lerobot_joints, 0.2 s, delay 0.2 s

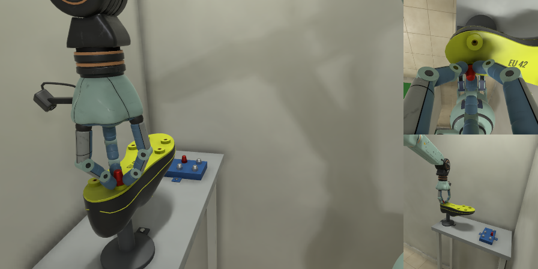R joints 1 16 83 0 70 121, 503 -10 177, 0 0 -100, -53 -85 0, 10, tips 0 -13 146, 12 5 146, -11 8 146. Torso joints 152. Base. Camera 349 329 368, 8 -94 -34, -100 -7 -3
{"j1.pos": 1.1, "j2.pos": 15.6, "j3.pos": 83.5, "j4.pos": 0.0, "j5.pos": 69.5, "j6.pos": 121.2, "grip.pos": 7, "thumb_x.pos": 0.0, "thumb_y.pos": -13.4, "thumb_z.pos": 146.0, "index_x.pos": 11.6, "index_y.pos": 5.1, "index_z.pos": 145.9, "middle_x.pos": -11.0, "middle_y.pos": 7.7, "middle_z.pos": 145.8, "t1.pos": 151.6, "forward.pos": 0.0, "left.pos": 0.0, "turn_left.pos": 0.0}

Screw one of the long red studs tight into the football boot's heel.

{"j1.pos": 1.0, "j2.pos": 15.6, "j3.pos": 83.4, "j4.pos": 0.0, "j5.pos": 69.7, "j6.pos": 146.6, "grip.pos": 0, "thumb_x.pos": 0.0, "thumb_y.pos": 0.2, "thumb_z.pos": 138.9, "index_x.pos": -5.7, "index_y.pos": -1.7, "index_z.pos": 135.8, "middle_x.pos": 1.8, "middle_y.pos": -4.9, "middle_z.pos": 136.2, "t1.pos": 151.6, "forward.pos": -0.1, "left.pos": 0.0, "turn_left.pos": 0.0}
